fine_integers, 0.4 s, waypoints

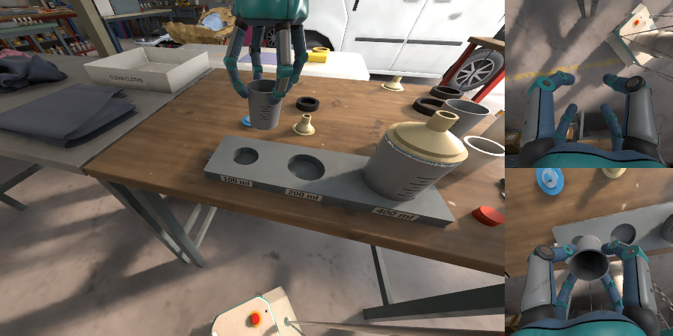R 395 -144 151, 0 1 -100, -100 4 0, 50, tips 0 -31 122, 32 0 122, 0 33 123, -32 0 123. L 350 380 218, 0 0 -100, 0 -100 0, 58, tips 0 35 123, 35 0 123, 0 -36 123, -36 0 123. Base. Head -21 46. Camera 152 -29 251, 65 -25 -72, -36 -93 0
39475,-14444,15063,-21690,22627,141,5037,0,-3108,12238,3228,0,12245,0,3269,12257,-3240,0,12253,34997,38032,21753,31391,-14,-27,5780,0,3549,12345,3531,0,12316,0,-3571,12309,-3561,0,12319,0,0,0,-3669,8038

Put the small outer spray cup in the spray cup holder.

39045,-10341,11171,-22616,21742,154,3571,0,-2169,11953,1971,0,11909,0,1935,11916,-1866,0,11865,34958,38053,21758,31389,-13,-43,5797,0,3545,12359,3509,0,12339,0,-3541,12349,-3591,0,12359,-2,0,0,-3667,8033
